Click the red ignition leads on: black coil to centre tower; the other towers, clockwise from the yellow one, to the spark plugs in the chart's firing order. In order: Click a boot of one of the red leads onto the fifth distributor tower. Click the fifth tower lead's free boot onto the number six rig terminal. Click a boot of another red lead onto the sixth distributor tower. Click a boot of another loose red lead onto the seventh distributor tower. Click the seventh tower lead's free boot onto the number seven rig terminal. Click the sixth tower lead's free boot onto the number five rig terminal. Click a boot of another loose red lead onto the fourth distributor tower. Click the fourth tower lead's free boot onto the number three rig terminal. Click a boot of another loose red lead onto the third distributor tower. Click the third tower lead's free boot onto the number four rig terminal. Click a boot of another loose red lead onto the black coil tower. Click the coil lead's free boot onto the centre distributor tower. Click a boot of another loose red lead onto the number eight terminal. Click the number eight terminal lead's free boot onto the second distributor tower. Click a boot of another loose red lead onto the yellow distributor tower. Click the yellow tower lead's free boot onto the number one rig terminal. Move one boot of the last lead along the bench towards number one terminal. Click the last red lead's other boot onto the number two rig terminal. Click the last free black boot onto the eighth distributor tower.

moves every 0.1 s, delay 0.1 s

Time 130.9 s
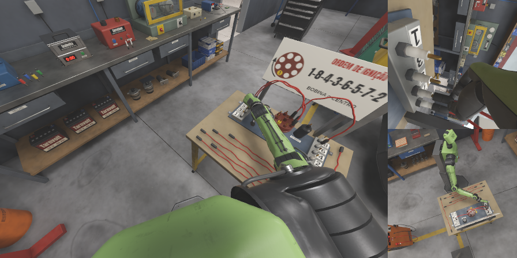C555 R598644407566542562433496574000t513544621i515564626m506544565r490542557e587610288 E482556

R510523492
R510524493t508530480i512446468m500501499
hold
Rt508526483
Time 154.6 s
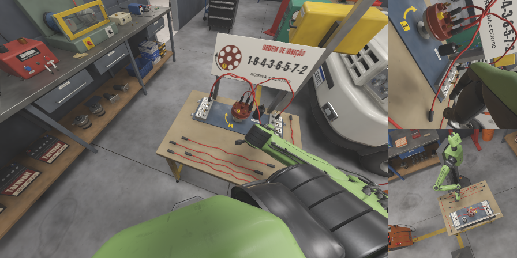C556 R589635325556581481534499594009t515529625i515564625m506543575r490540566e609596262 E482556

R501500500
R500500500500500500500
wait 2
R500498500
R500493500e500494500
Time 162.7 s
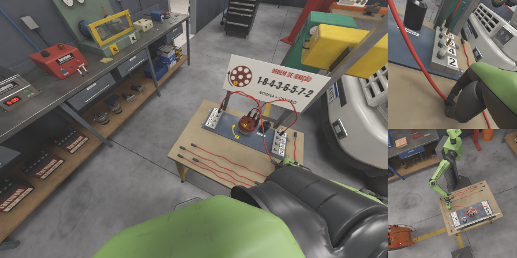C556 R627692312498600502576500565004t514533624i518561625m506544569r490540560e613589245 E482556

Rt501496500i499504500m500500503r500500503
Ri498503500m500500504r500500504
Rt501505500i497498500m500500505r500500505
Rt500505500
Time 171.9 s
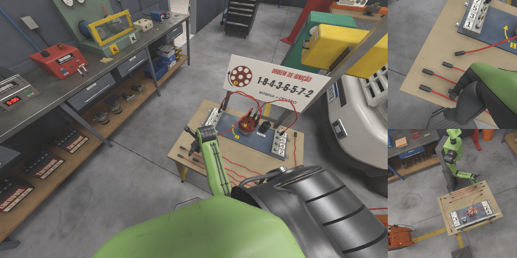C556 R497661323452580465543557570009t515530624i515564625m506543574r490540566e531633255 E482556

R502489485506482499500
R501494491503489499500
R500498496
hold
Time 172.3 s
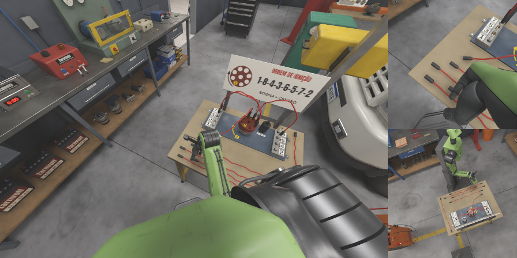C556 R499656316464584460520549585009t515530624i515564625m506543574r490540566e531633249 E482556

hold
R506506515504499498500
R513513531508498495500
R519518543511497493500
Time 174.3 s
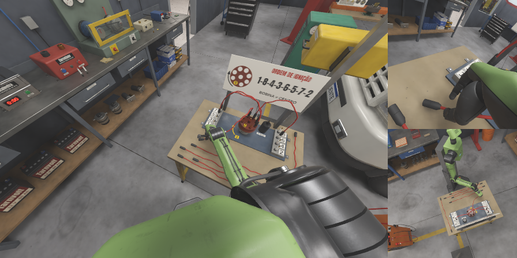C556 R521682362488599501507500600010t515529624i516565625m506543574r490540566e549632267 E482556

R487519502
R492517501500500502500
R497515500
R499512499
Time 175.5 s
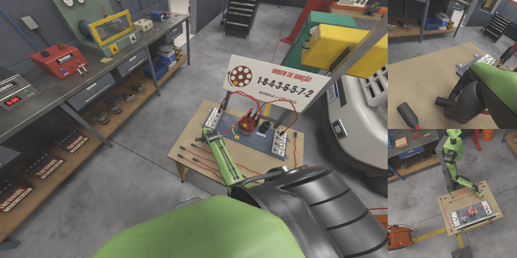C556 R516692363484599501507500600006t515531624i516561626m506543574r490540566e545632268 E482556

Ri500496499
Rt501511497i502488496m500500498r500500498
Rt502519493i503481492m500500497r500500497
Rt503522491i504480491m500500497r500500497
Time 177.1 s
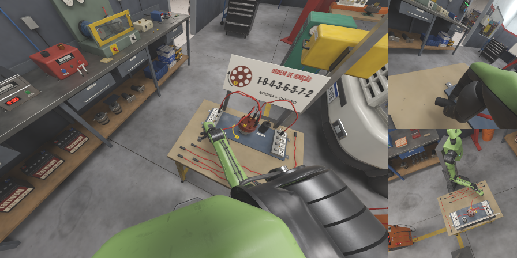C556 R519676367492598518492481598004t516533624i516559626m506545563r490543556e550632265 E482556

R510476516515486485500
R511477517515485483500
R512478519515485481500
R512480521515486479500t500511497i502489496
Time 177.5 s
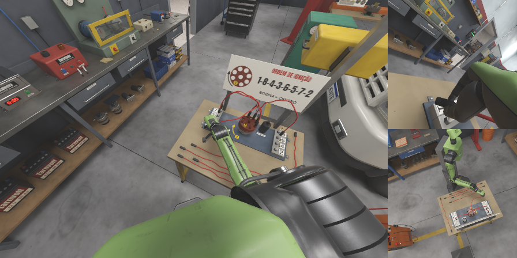C556 R525666375509592539465466588004t516533624i516559626m506545563r490543556e554631266 E482556

R512483522515486478500
R513488522514487476500
R514492523513488475500t500512496
R515497524511489474500
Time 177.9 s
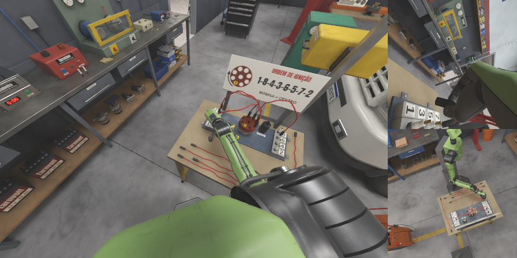C556 R531659385527575560438466571004t516533624i516559626m506545563r490543556e557630270 E482556

R516501524510490474500
R515507523507493477500
R515511523504495481500
R511514518500498488500
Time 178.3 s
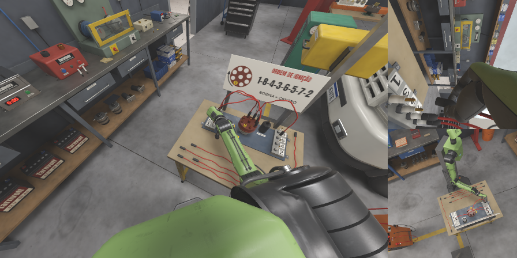C556 R538660395541555572421483558003t516533624i516559626m506545563r490543556e557628276 E482556

R507516511496501494500
R503511505i502487495
hold
Rt500512496
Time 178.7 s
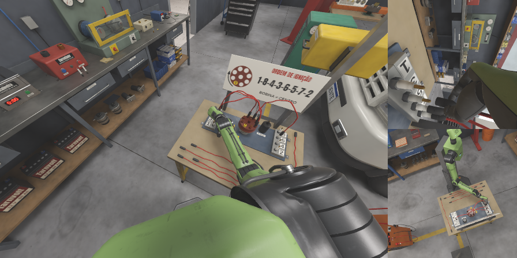C556 R541665399546554571419492559004t516533624i516559625m506545563r490543556e555626282 E482556

Ri502488496
hold
R500503499499500500500
R501505497498500499500
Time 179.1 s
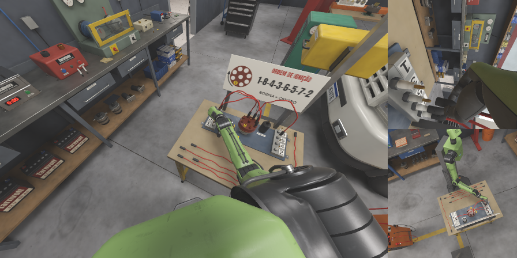C556 R541665400546554571420492559003t516533624i516559625m506545563r490543556e555626282 E482556

R501505497498500499500
R500504499
R500504500
R500503500
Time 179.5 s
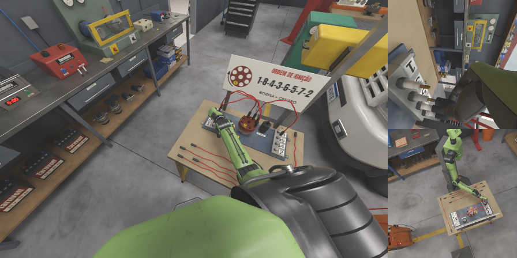C556 R541667399547555569420494559003t516533624i516559626m506545563r490543556e555627282 E482556

R500503500
R499504500499500500500
R499503500
hold
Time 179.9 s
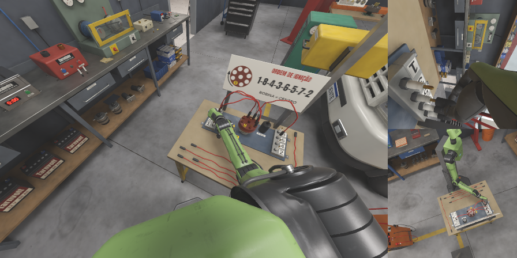C556 R541668399547555569420494559003t516533624i516559626m506545563r490543556e554627282 E482556

hold
R500503501497500499500t500514496i502485495
R500506502495501498500t500515495i502484494
R500509501494501497500i503483494
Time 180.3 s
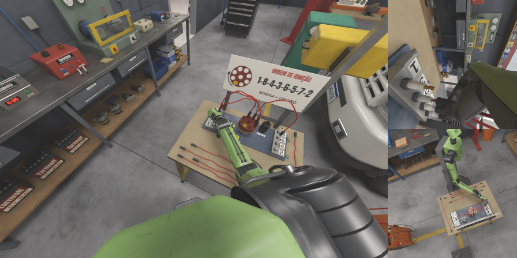C556 R541669399548556568420496560003t515534624i516559626m506545563r490543556e554626283 E482556

R501512500495501498500t502517494i503482493
R502512499t504519493i504479491
R503512498t507522492i505476490
R504511498498500499500t508524491i505474488
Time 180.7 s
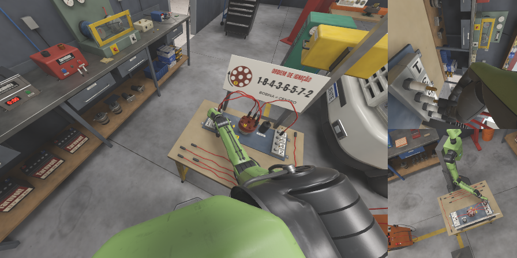C555 R541670400549558565420500560002t511535623i516559625m506545563r490543556e553626286 E482556

Rt509527489i506472486
hold
R503511498t509526489
hold
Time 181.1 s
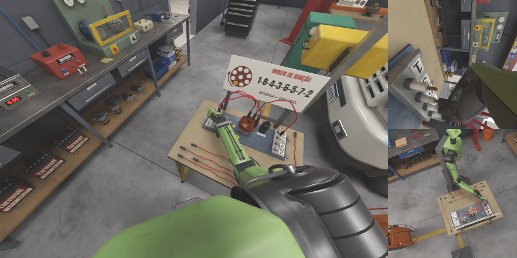C555 R541670400549558565420500560001t511535623i516559625m506545563r490543556e553626286 E482556

Rt510531485i507467482
R505513497t512542474i510457470
R506512497t512544473i511456469
R508515495t512544472i511454468
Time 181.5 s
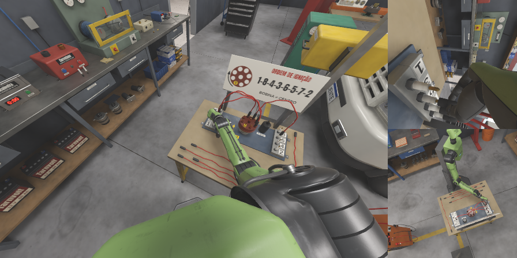C555 R541671400549558565420500560000t512537623i516559625m506545563r490543556e553626286 E482556

R510517494t512542473i511453467
R511519494497501500500t510540474
R512521495t508535476i512448466
R510519496t507531479
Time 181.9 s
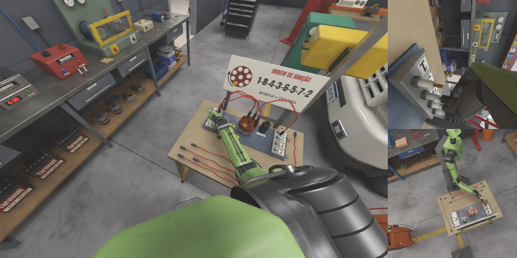C555 R543673399549557566420499560000t514550618i514569626m506545563r490543556e554626285 E482556

hold
Rt508525482
hold
Rt507522486i511447473
R506513500t503510495i504475494
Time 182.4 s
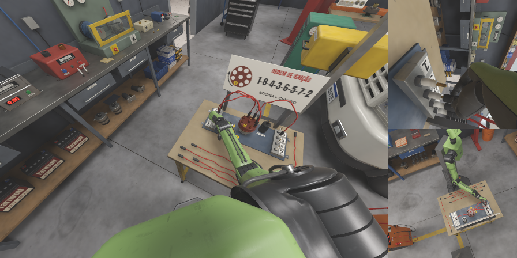C555 R544673398549557566420498560000t513553617i514571626m506545563r490543556e555626285 E482556

R504509502t500499500i500501500
R502505503t501499500i500503500
R501501505t501497500i500503499
R500498506t500496500i500503499
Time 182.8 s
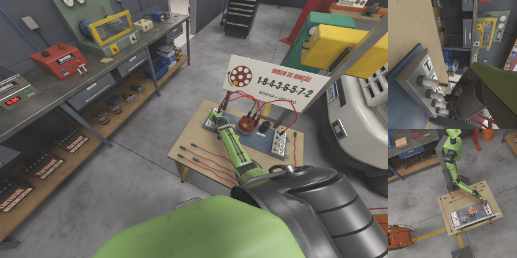C555 R543674397550559564421501561000t512551617i514574627m506545563r490543556e554626284 E482556

R499497505t501481505i501504499m500499504r500499504
R498495505t501474507i501500500m500499507r500499505
R497491505t501471507i501495500m500498507r500499506
R497488503500500500500t501487503i500493500m500500506r500499505
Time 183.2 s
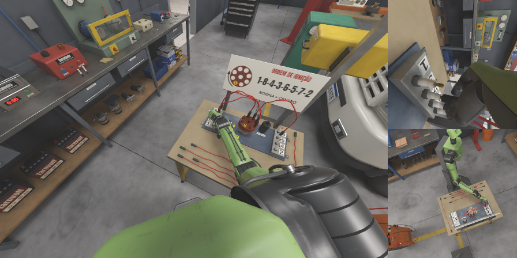C556 R543672398550559564421501561015t514530622i515576626m506543568r490542560e553626285 E482556

R496487502t500498501m500500504r500499505
R497491501
Rm500501502
Rt500501500i500499500
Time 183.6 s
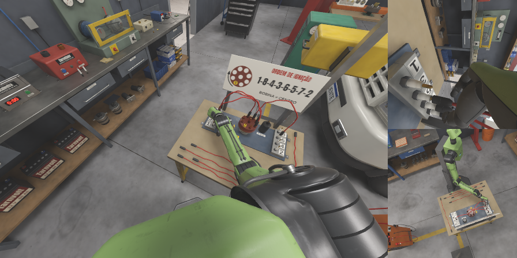C556 R541668400550559564421501561019t515523624i515571626m506543573r490541565e553626285 E482556

hold
Rt500502500i500496500
Rt500511500i501488500
R500500499t501507499i501492498
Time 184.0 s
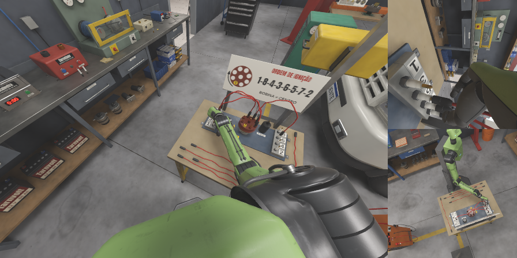C556 R541668399550559564421501561016t515525624i515568626m506544574r490541565e553626285 E482556

R500500499t500501500i500497500
Rt500503500i500495500
Rt500502501i500498501
Rt500504500i501494500
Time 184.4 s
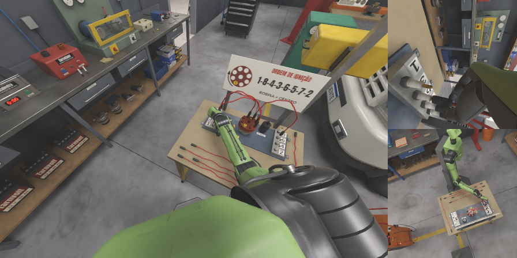C556 R541668399550559564421501561006t515531624i515561626m506544574r490541565e553626285 E482556

Rt500505500i500500499
Rt500505500
Rt500505499i501492498
Rt503522491i505473490m500499498r500500499
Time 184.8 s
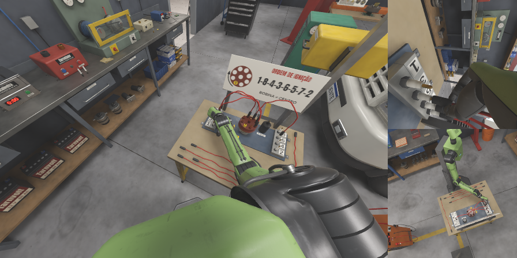C556 R541668399550559564421501561002t515535625i516561625m506544574r490541565e553626285 E482556

Rt505537480i509459477m500500497r500500497
Rt507544472i511455469m500500497
R501503499t506544473m500500497r500500497
R502506499m500500497r500500497
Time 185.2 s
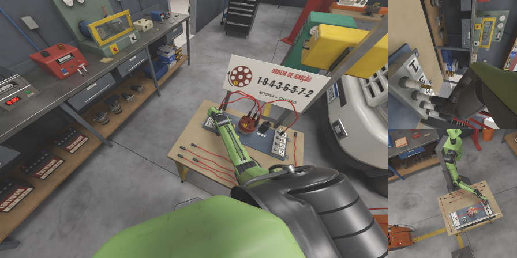C556 R541668399550559564421501561000t515537624i516557626m506544572r490541563e553626285 E482556

R503510499i511455469m500500497
R505513498i511454469m500500497r500500497
R507516497
R509519495t508539475m500500497r500501497
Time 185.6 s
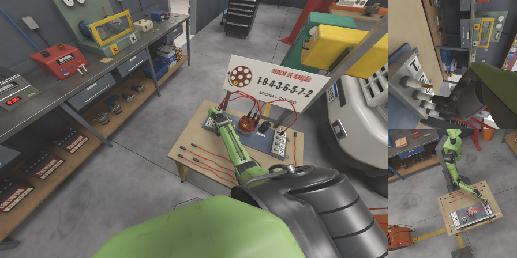C555 R542668400549557565421500561000t513541622i515561626m506544568r490541559e554626286 E482556

R510522494
R511524493496501499500t509536477i512448467m500500497
R512526492t509533478m500500497r500501499
R512528492
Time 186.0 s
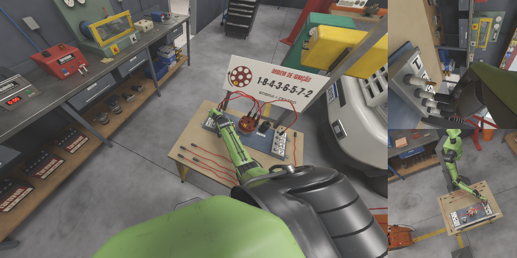C555 R544669400549556566421498561000t512548620i514568627m507544564r490542557e555626286 E482556

R511528493
Rt511526483m500501500
hold
hold
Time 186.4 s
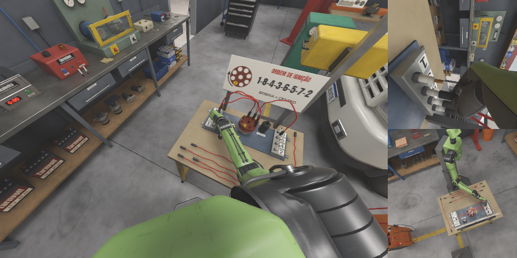C555 R545672399549557566421498561000t509552617i514573627m506545563r490543556e556626285 E482556

hold
R504513498t511523485i513440468
R501509500t509510495i509453481m500499503r500499503
R499506501t506488504i503478494m500497506r500499505
R498503501t505476506i501495498m500499509r500500507
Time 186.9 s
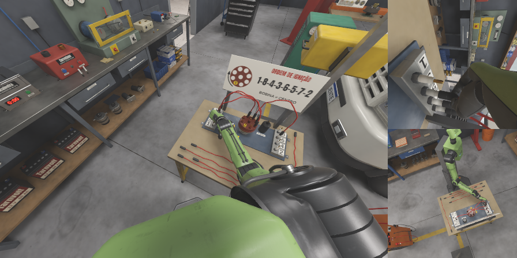C555 R544671398549557565421499561000t510551618i514572627m506545563r490542557e555626284 E482556

R499503500t505476506i501498498m500500507r500499506
R499500497t503482504r500499505
R494492491500499500500t501494501i501498499m500500502
R488487485501498502500m500500502
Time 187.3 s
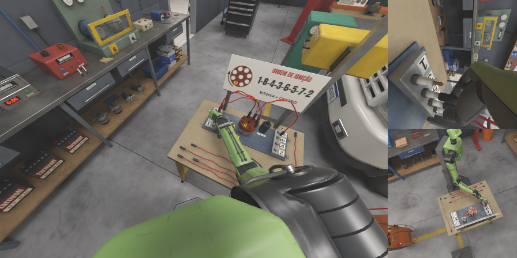C556 R543672398550559563421501561016t515525625i515570626m507543572r490541565e554626283 E482556

R485483483502500508500t499502499
R486481485503503514500i500499500
R488483487503505517500
R491487486501506519500
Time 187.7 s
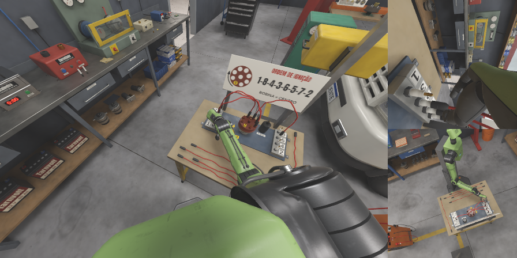C556 R539666393546561565421494561015t515525624i515568625m507543574r490541566e556628277 E482556

R494495483499507520500
R498503478497508521500
R501509474495509522500
R502513471494510522500t500501500
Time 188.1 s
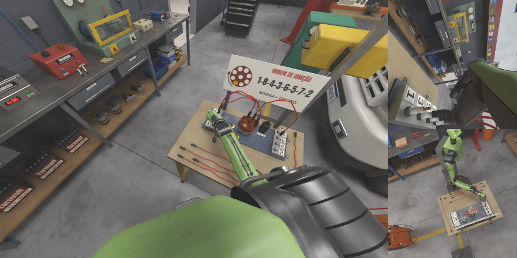C556 R535663386533572561432473568015t515526624i515568625m507543574r490541566e559629270 E482556

R504517469492510522500t501510498i501491498m500500499r500500499
R505519467491511523500t500502500i499498500m499500500r500499500
R505519465490512523500t501507499i501493499r500500499
R504519465490513523500t502518494i503483494m500500497r500500497
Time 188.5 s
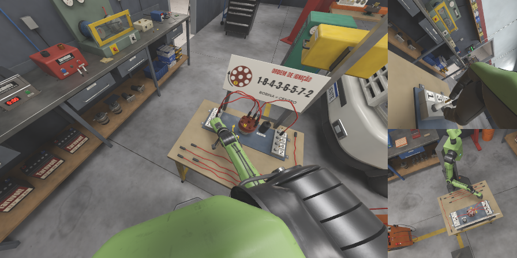C556 R535670371513586548457461581007t515531623i516563624m506543573r490540566e565629260 E482556

R501518467490514524500t500503500i500497500m500501500r499500500
R498517469490514524500t501513495i502487495m500500499r500500499
R493515473490515524500t499489503i498511503m500500502r500500502
R488513478491515524500i498510503
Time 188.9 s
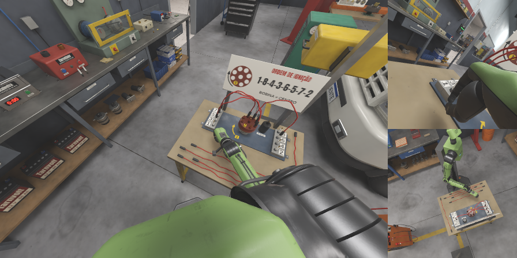C556 R535677358493593537483463591000t516539622i517555623m506544572r490540564e569628250 E482556

R482511484492515524500
R477510489492515523500
R473509493493514522500
R471507496493513521500
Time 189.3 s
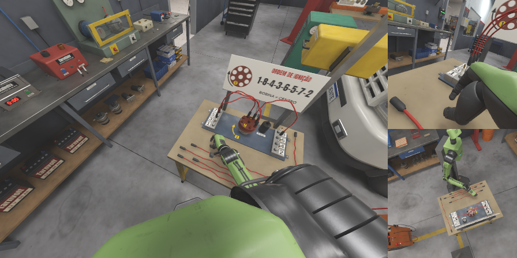C556 R529682350468590529515474595008t515530624i516563625m506543574r490540566e564629244 E482556

R472505498494511519500
R474504499495510516500
R478503499496508514500
R482502499497506511500
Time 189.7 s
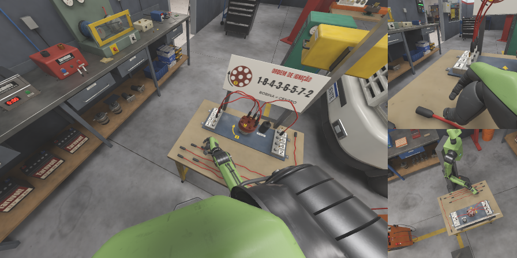C556 R515685348447579529539493592009t515529624i515563625m506544574r490540566e555632243 E482556

R490501499498503506500
R496500500
hold
hold
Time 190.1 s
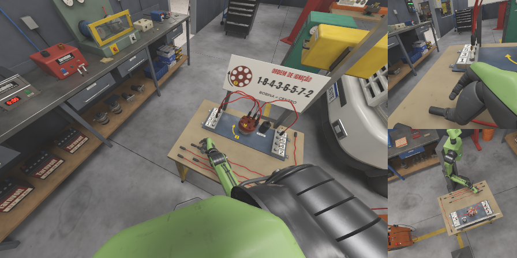C556 R510685348440574530545500589009t515529624i515563625m506544574r490540566e551632243 E482556

R491507505501500502500t500498500i500503500
R482514509502501504500
R483517508502501504500
R489517505501500503500
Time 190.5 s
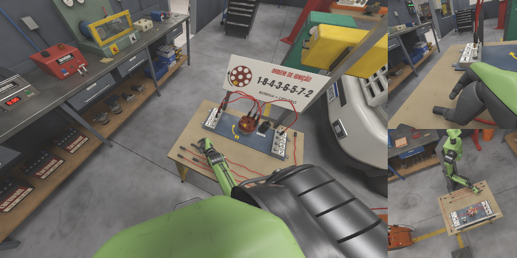C556 R506688350438572531545500589011t515528624i516565625m506544574r490540566e547633246 E482556

R496515501500500501500
R499512500
R501507499
hold
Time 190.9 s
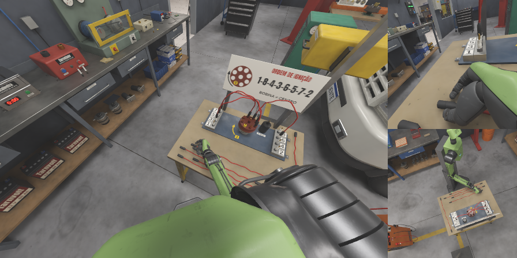C556 R503694351437571532545500589012t515528624i516566625m506544574r490540566e544633249 E482556

hold
Rt500504500i500496500
hold
Ri500496500
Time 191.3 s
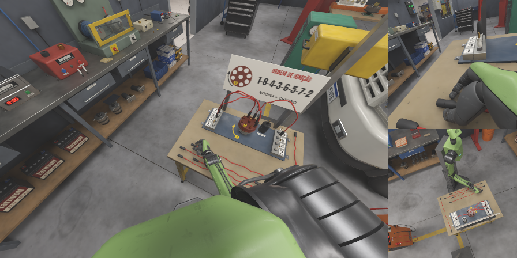C556 R504695351437571532545500589011t515528624i516565625m506543574r490540566e544633249 E482556

Rt500503500i500495500
Ri500495500
Rt499503500i500495500
Rt500503499i501496498
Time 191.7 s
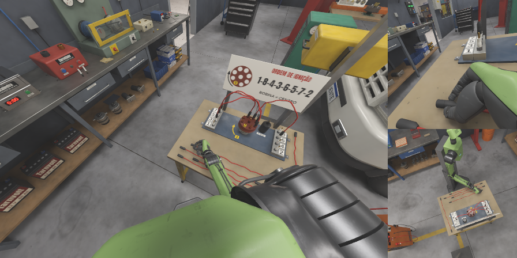C556 R504694351437571532545500589005t515532624i516560626m506543574r490540566e544633249 E482556

Rt501511496i502488495m500500498r500500498
Rt502520493i503481492m500500497r500500497
Rt502522492i503480492m500500497
Rm500500497r500500497
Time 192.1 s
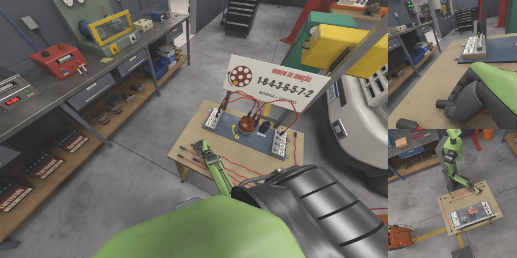C556 R504695351437571532545500589003t515533624i516558625m506544573r490540565e544633249 E482556

Rm500500497r500500497
Rt502518494i503484494m500500497
Rt502511497i502490497m500500497r500501497
Rt501509497i501492497m500500497
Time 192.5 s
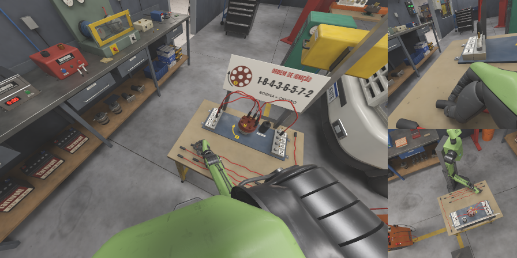C556 R504694351437571532545500589002t515533624i516558625m506544569r490540561e544633249 E482556

R500494501502500500500m500500497r500501497
R501482501505499501500m500500497
R506474503508497497500m500500497r500501498
R513475508508495491500
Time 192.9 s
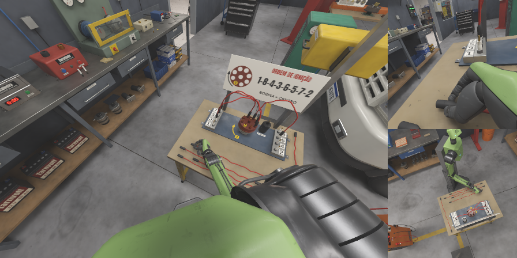C556 R504693351437570533545499589003t515533624i516558625m506544566r490542558e545633247 E482556

R519481513507493486500
R523488516505492482500
R525491518504492480500
R528491520503492479500
